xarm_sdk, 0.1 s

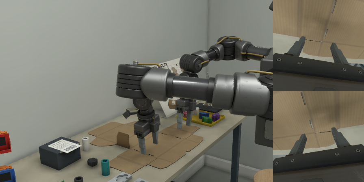R 530 -115 61, 1 15 -99, -3 -99 -15, 72. L 537 161 61, 0 -14 -99, -3 -99 14, 73. Base. Camera -123 1111 607, 58 -77 -27, -80 -60 -3
right.set_servo_cartesian([530.3, -114.6, 60.7, -171.4, -0.5, -1.7])
right.set_gripper_position(553)
left.set_servo_cartesian([536.8, 160.8, 61.2, 171.9, -0.5, -1.9])
left.set_gripper_position(561)
base.move(0.0, 0.0, 0.0)

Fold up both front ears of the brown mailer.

right.set_servo_cartesian([495.7, -123.5, 45.7, -176.6, 0.0, -1.7])
left.set_servo_cartesian([503.6, 171.3, 47.1, 176.9, 0.0, -1.9])
base.move(-0.2, 0.0, 0.0)
